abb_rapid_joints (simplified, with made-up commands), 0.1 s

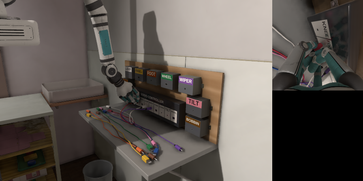R joints -14 72 98 18 -28 67, 656 112 76, 60 1 -80, 26 -95 19, 12, tips 0 -14 148, -20 6 99, 9 14 147, -6 10 145, 9 3 130. Torso joints 970. Base. Camera 85 -833 415, 51 83 -24, 85 -53 -2
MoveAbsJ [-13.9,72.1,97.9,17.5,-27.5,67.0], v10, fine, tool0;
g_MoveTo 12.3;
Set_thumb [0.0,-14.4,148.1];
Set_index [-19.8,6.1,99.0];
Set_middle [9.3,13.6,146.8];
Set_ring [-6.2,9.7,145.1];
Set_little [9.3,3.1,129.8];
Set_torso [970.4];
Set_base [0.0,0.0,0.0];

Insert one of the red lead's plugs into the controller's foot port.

MoveAbsJ [-13.7,72.5,96.6,17.8,-27.0,66.6], v60, fine, tool0;
g_MoveTo 0.0;
Set_thumb [0.0,-6.3,143.9];
Set_index [-19.9,6.1,98.7];
Set_middle [8.4,13.7,146.9];
Set_ring [-3.1,1.7,140.6];
Set_little [9.4,2.9,129.7];
